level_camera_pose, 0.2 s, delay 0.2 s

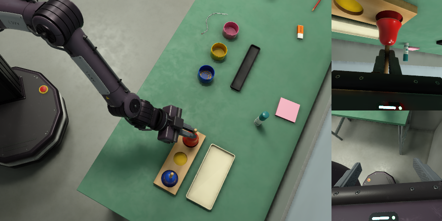R -625 800 282, 68 73 1, -11 12 -99, 110. L 159 1093 303, 82 56 -13, 16 0 99, 8. Camera 1989, 6 94 33, 100 -6 0
R344700320568573501489512401110 L540773326582556487516500599008

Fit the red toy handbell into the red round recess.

R344700320568573501489511401110 L540775326582556487516500599000
